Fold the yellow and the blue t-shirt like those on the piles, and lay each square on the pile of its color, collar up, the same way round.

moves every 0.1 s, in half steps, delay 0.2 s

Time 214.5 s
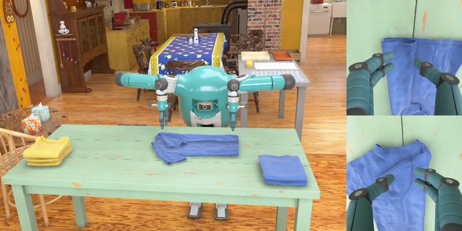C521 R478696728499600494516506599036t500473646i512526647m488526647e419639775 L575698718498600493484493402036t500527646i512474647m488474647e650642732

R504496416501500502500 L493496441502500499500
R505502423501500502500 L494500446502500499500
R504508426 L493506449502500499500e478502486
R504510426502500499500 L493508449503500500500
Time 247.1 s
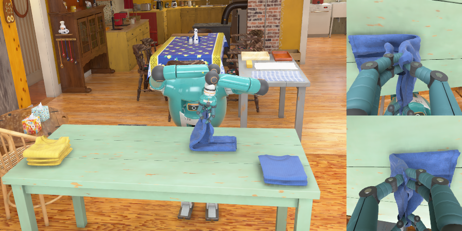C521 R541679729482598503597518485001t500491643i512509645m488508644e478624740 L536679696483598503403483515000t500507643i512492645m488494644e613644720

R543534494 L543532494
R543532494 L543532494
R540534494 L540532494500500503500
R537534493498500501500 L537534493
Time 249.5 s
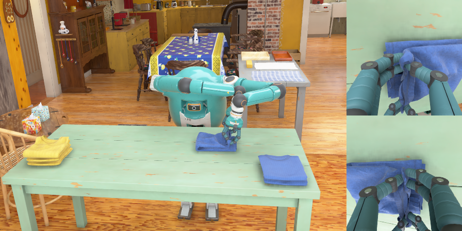C521 R573709725479598504597521485001t500491643i512509645m488508644e513644746 L568708692480598503403479515000t500507643i512492645m488494644e640654734

R504504499500500500500
hold
hold
hold
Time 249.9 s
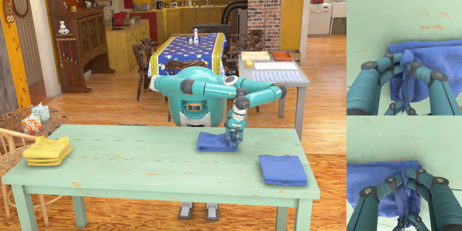C521 R575711725479598503597521485001t500491643i512509645m488508644e517647748 L570710692480598503403479515000t500507643i512492645m488494644e641655736

hold
R502498499500500497500t500514493i500488495m500489496 L502500499499500498500t500486493i500512495m500510496
R504498499499500496500t500504498i500496499m500497499 L504500499498500497500t500496498i500503498m500502499
R504498499498500494500t500494502i500505501m500506502 L506498501498500494500t500507502i500494501m500493502
R506498498498500494500t500491502i500508501m500509502 L506498501498500494500t500510503i500492502m500491503
R506498498501500494500t500488502i500511501m500512502 L504498499499500496500t500515503i500488502m500487502
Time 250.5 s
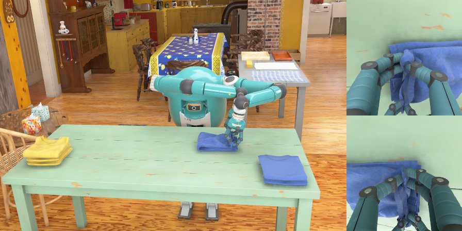C521 R575711725481598503597519485002t500490643i512510645m488509645e516647747 L571710692481598502403481515000t500507643i512492645m488493644e641655736

R507498500501500494500i500507501m500507501 L506498498499500496500t500509501i500493501m500493501
R506498498498500494500t500493500i500506500m500506500 L508496497498500494500t500507500i500493500m500493500
R507498500498500494500t500496500i500504500m500504500 L509496499498500494500i500497500m500497500
R510496497499500496500t500497500i500504500m500504500 L512496499501500494500t500504500i500495500m500495500
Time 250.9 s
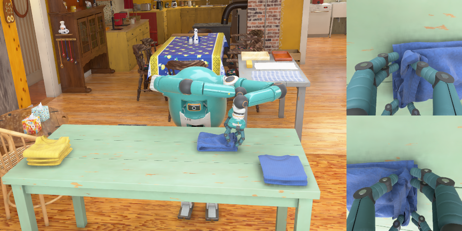C521 R577710725486599503598514485023t500479645i512519647m488519647e515646746 L572710691485599502402485515021t500520646i512482647m488482647e641654735

R515494497499500496500t500496500i500504500m500505500 L513494498501500494500t500504500i500496500m500496500
R518492497498500494500i500504500m500504500 L515492497498500494500t500505500i500495500m500495500
R518488497498500494500t500496500i500504500m500504500 L519490496498500494500m500496500
R518486497499500496500t500496500i500504500m500504500 L519486496499500496500t500505500i500495500m500495500
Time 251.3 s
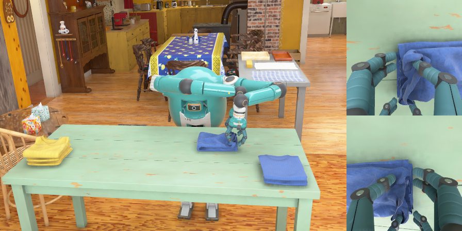C521 R580709724490599502598510485032t500475645i512524646m488524647e515646746 L575709691490599501402490515030t500524645i512477647m488477647e640654735

R520484498499500496500t500496500i500504500m500504500 L519484496499500496500m500496500
R518482497498500494500t500496500i500504500m500505500 L518480497498500494500t500505500i500495500m500495500
R515480497500500493500t500496500i500504500 L516478498498500494500m500496500
R510476497t500496500i500505500m500504500 L510476497499500496500t500505500i500495500m500495500
